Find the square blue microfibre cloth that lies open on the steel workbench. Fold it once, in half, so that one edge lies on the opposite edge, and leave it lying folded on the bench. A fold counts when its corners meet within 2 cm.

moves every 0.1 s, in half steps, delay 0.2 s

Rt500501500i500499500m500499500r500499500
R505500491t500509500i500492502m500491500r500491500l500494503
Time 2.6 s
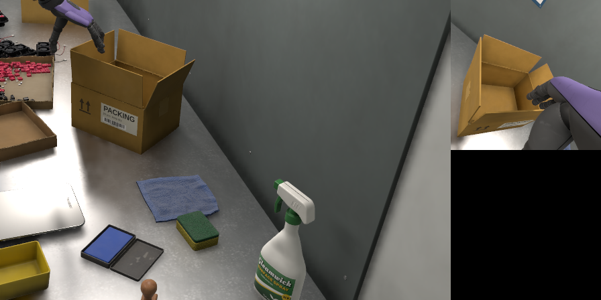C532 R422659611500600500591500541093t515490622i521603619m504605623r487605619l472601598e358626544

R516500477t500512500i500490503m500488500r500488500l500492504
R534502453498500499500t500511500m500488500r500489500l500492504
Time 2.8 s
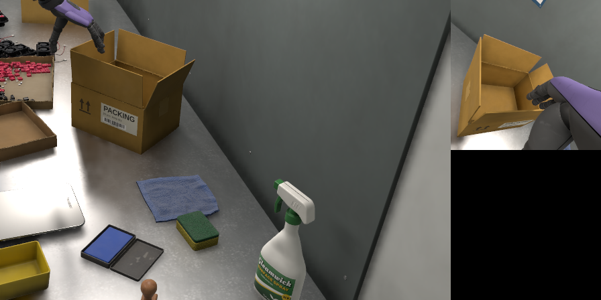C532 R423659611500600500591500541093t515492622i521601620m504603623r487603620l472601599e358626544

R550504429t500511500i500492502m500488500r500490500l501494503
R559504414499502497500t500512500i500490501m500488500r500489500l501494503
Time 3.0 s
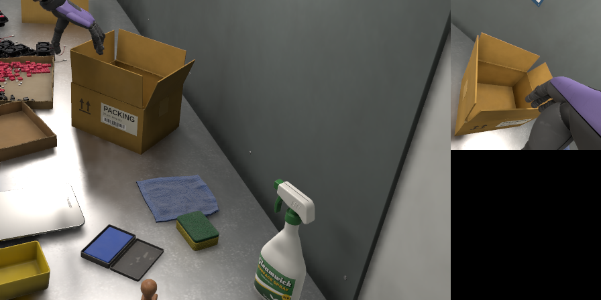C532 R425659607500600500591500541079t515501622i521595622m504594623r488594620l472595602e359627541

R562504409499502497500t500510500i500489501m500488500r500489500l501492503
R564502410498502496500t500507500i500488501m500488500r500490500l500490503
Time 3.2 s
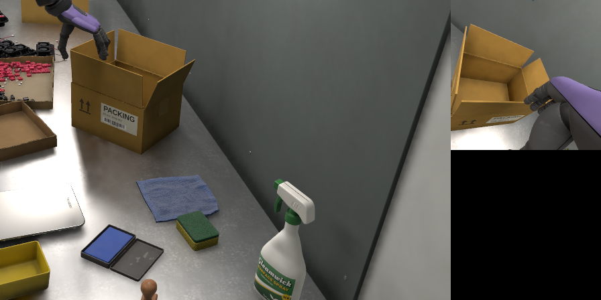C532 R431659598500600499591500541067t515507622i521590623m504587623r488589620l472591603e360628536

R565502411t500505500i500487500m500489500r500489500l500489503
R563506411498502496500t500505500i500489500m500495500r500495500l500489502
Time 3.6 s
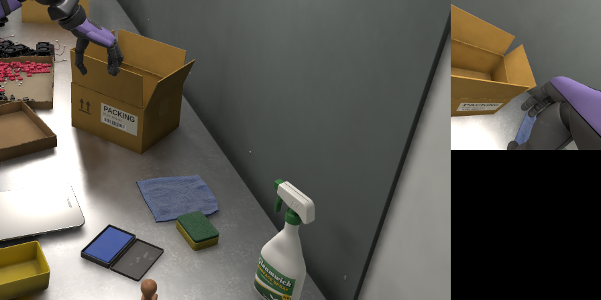C532 R444660580502600498592499540044t515515622i521574623m504574623r488576620l472579607e361631526

R569512415499502497500t500499500i500497500
R570520418t501511497i500491498m500495498
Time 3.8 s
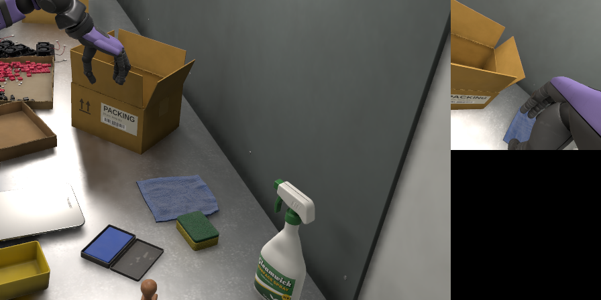C532 R451661572503600497592499539040t515518622i521573623m504573623r488574620l472577607e361632521

R571528425499500497500t500503500i500500499m500499500
R572538431498500496500t501510498i500497499m500497499
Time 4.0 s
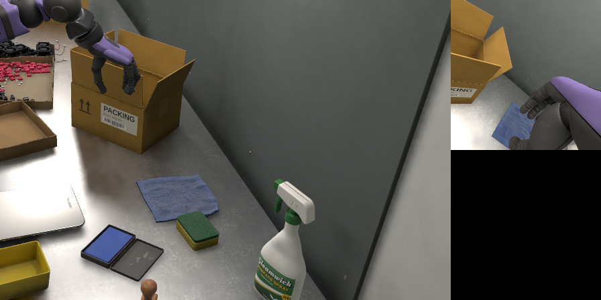C532 R458663564503600497592498539036t515520622i521570623m504572623r488573620l472575608e361633517

R573546441t501515496i499495499m500497499
R576552449500500496500t499498501i500503501m500502501
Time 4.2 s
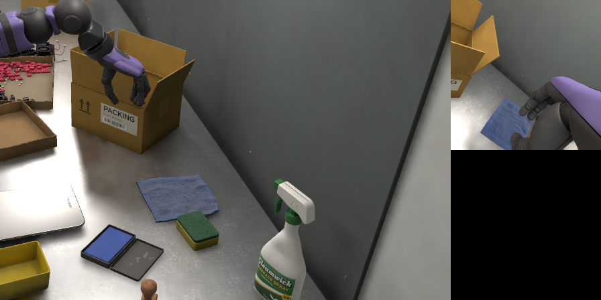C532 R465666556504600496592498538030t516525621i521569622m504570622r488573620l472575608e363633514

R575556453500502496500m500503501
R560550463
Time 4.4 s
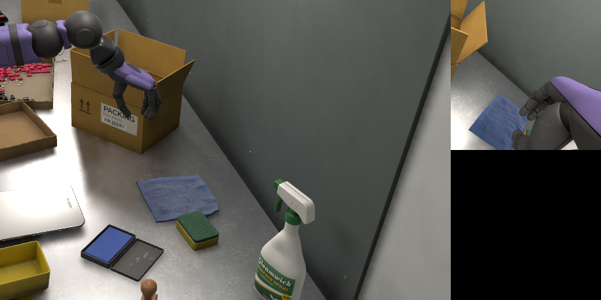C532 R472671551505600496592497538019t516533619i521565622m504569622r488573620l472575608e367632513

R544536475
R524520486
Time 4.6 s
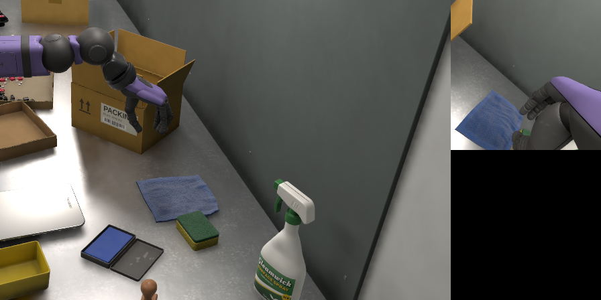C532 R479677547506600496593496537033t515524622i521571623m504572623r488573620l472575608e372630513

R510508494
R501502498498500499500
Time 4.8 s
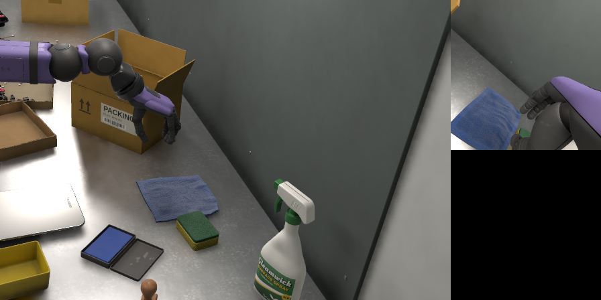C532 R482679545506600496593496538034t514523622i521572623m504572623r488573620l472575608e374630513

hold
R499500502
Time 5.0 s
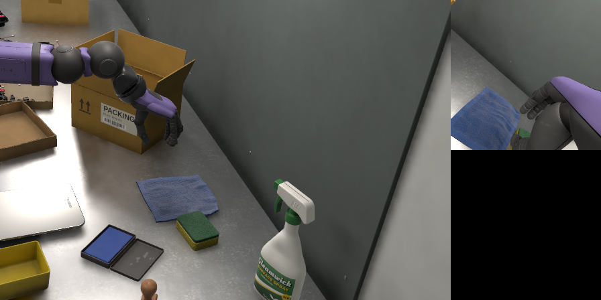C532 R482679545506600495593496537034t514523622i521572623m504572623r488573620l472575608e374629513

hold
hold
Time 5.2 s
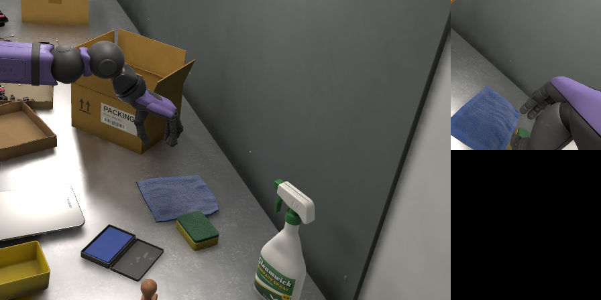C532 R482679545506600495593496538034t514523622i521572623m504572623r488573620l472575608e374630513

hold
R500504500
R500514500e500514500
R500528500e500530500
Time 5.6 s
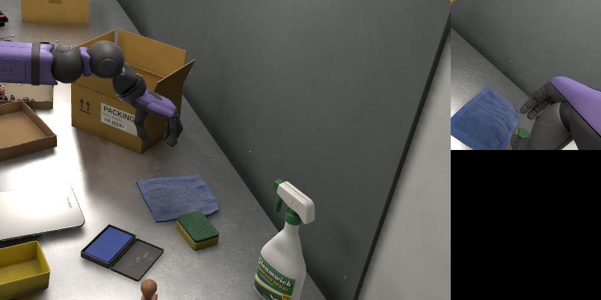C532 R482679545506600495593496538034t514523622i521572623m504572623r488573620l472575608e374630513

R500542500e498544499
R500550500e498546499
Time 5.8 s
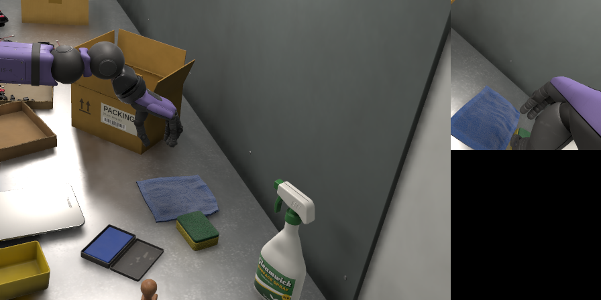C532 R482681545506600495593496538034t514523622i521572623m504572623r488573620l472575608e374632513

R500558500e500546500
R500554500e498546499
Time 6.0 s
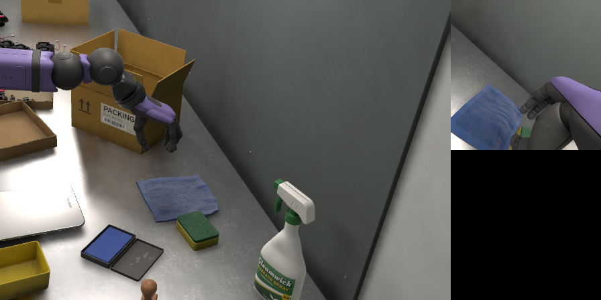C532 R482686545506600495593496538034t514523622i521572623m504572623r488573620l472575608e374637513

R500546500e498546499
R500542500e498546499
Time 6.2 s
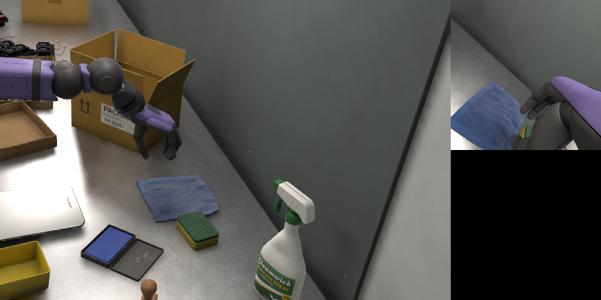C532 R482692545506600495593496538034t514523622i521572623m504572623r488573620l472575608e374641513

R500544500e498546499
R500544500e500546500
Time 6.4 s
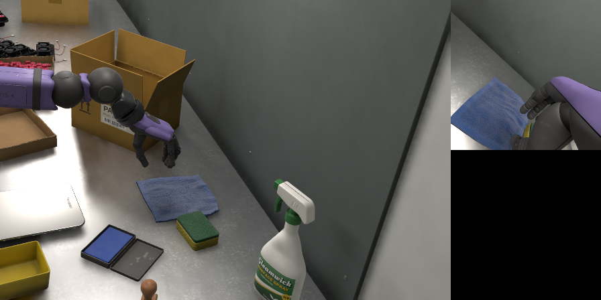C532 R482696545506600495593496538034t514523622i521572623m504572623r488573620l472575608e374646513

R500546500e500546500
R500544500e500546500
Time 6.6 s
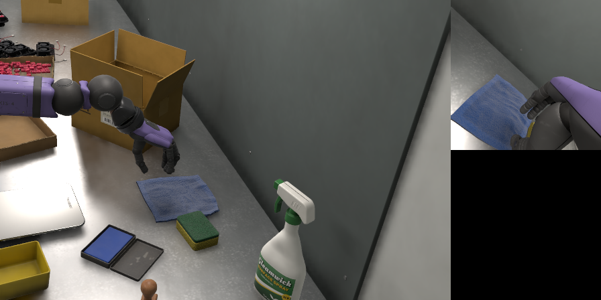C532 R482701545506600495593496538034t514523622i521572623m504572623r488573620l472575608e374650513

R500546500e500546500
R500544500e500546500
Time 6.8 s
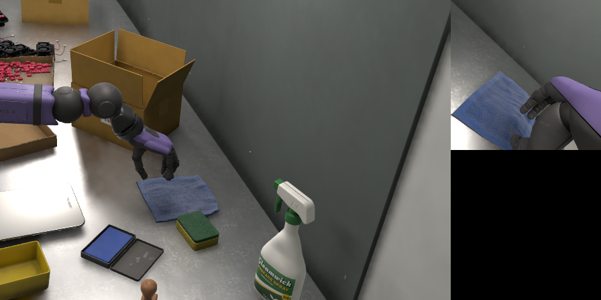C532 R482705545506600495593496538034t514523622i521572623m504572623r488573620l472575608e374655513

R500544500e500546500
R500538500e500546500
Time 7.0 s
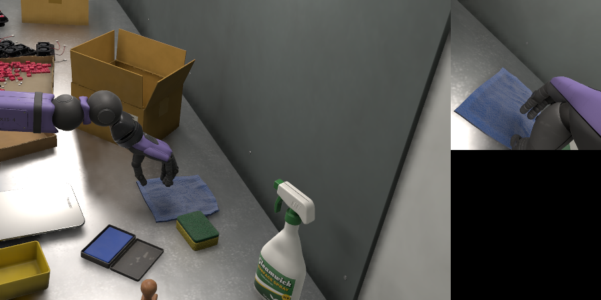C532 R482710545506600495593496538034t514523622i521572623m504572623r488573620l472575608e374660513

R500528500e500540500
hold
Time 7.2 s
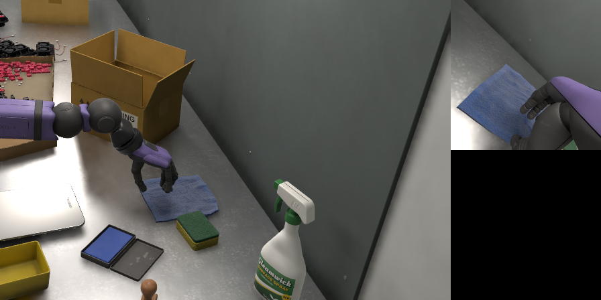C532 R482714545506600495593496538034t514523622i521572623m504572623r488573620l472575608e374664513

hold
hold
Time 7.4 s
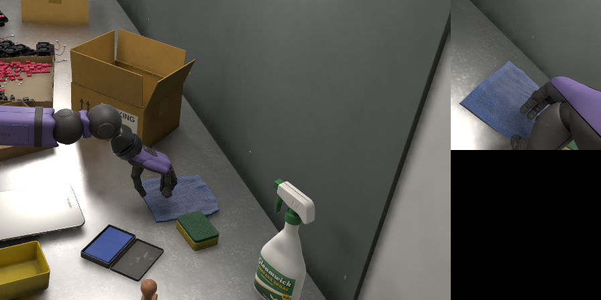C532 R482717545506600495593496538034t514523622i521572623m504572623r488573620l472575608e374667513

hold
hold
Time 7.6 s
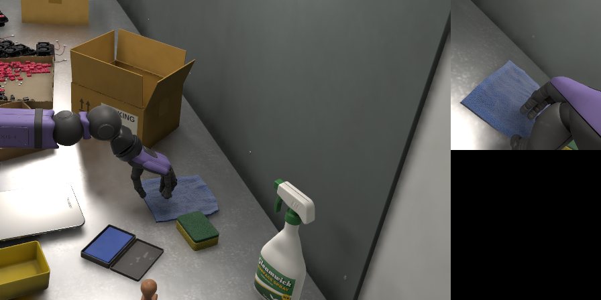C532 R482716545506600495593496538034t514523622i521572623m504572623r488573620l472575608e374667513

hold
R498504503
R497508505
R496512507
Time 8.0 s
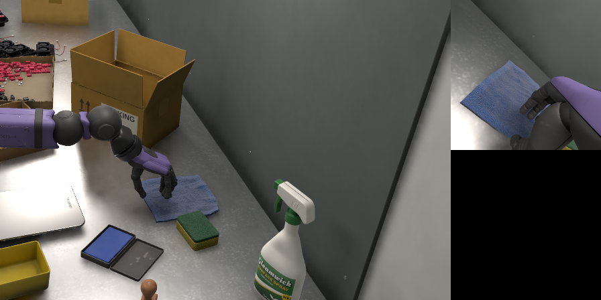C532 R482717545506600495593496538034t514523622i521572623m504572623r488573620l472575608e374667513

R496512507
R496512507
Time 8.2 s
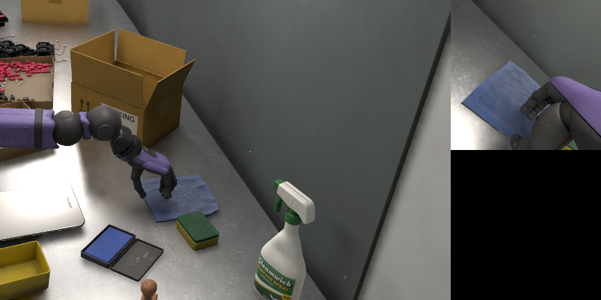C532 R482717546506600495593496538034t514523622i521572623m504572623r488573620l472575608e374667513

R497510505
R498510503
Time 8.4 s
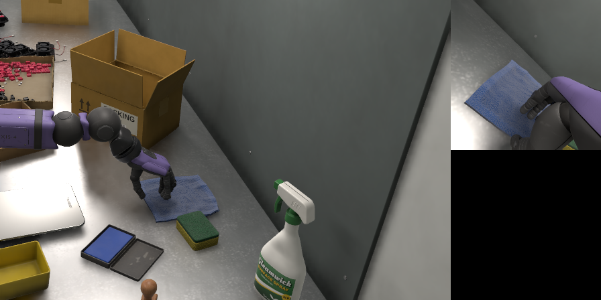C532 R481719546506600495593496538034t514523622i521572623m504572623r488573620l472575608e374667513

R499512502
R499514502
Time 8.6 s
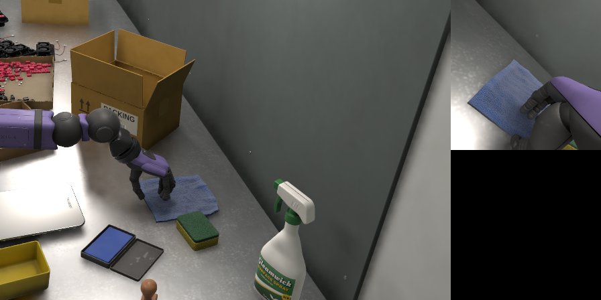C532 R481720547506600495593496537034t514523622i521572623m504572623r488573620l472575608e374667513

R499514502
R500512500
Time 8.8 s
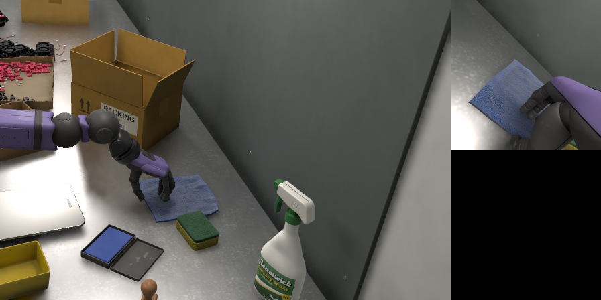C532 R481721547506600495593496538034t514523622i521572623m504572623r488573620l472575608e374667513

R500512500
R500512500
